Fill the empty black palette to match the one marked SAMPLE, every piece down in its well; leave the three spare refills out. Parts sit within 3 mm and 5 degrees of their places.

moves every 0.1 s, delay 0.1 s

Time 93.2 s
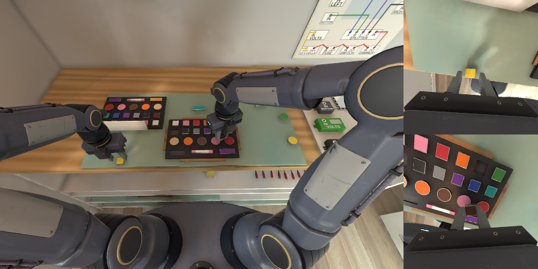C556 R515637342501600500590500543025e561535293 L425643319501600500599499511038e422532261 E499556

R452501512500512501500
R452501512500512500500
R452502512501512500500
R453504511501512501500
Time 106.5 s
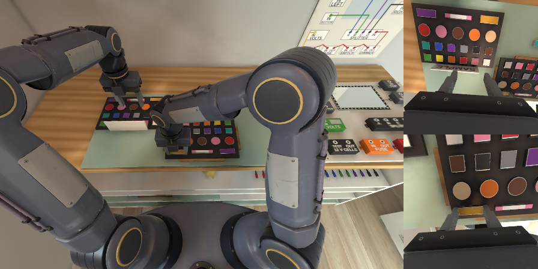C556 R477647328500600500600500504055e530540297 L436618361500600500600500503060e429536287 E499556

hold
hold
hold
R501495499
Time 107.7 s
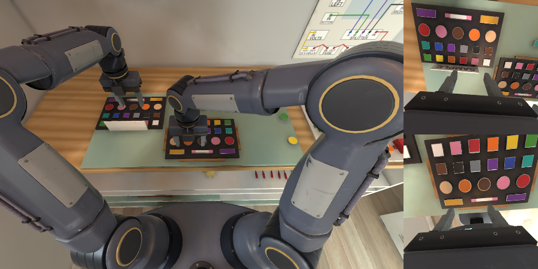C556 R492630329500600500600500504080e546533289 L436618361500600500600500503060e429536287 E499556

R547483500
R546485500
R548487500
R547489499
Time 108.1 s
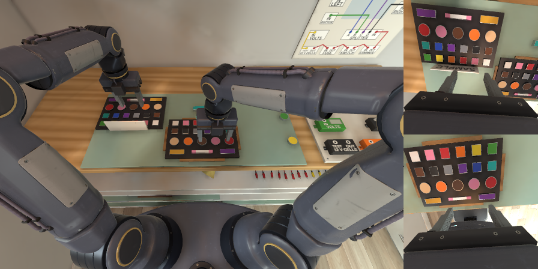C556 R513622330500600500600500504080e561530281 L436618362500600500600500503060e428536287 E499556

R547490499500501499500
R547491500
R544493500
R537495500
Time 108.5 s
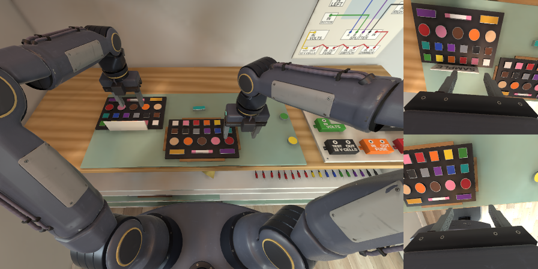C556 R533619330500600500600500503080e572530271 L436618362500600500600500503060e428536287 E499556

R526497499
R515499499
hold
hold
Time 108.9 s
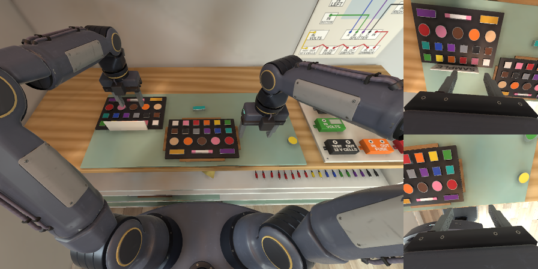C556 R543618330500600500600500503080e576531266 L436618362500600500600500503060e428536287 E499556

hold
hold
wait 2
R499499499
hold
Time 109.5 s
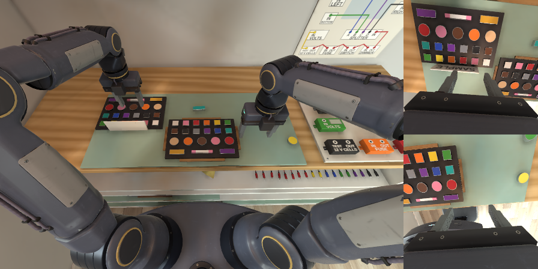C556 R543618330500600500600500503080e576531266 L436618362500600500600500503060e428536287 E499556

hold
hold
hold
hold
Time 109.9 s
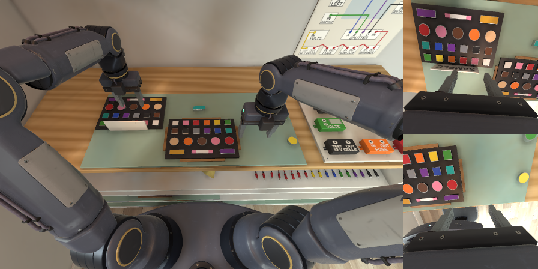C556 R542618330500600500600500503080e576531266 L436618362500600500600500503060e428536287 E499556

hold
hold
hold
hold
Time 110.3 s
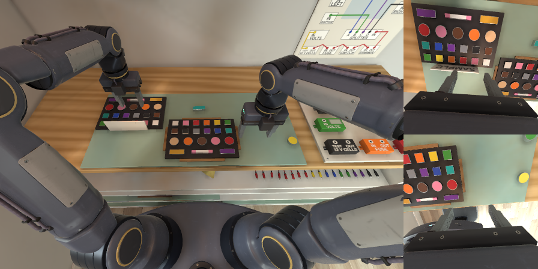C556 R542618330500600500600500503080e576531266 L436618362500600500600500503060e428536287 E499556

hold
hold
hold
hold
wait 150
done
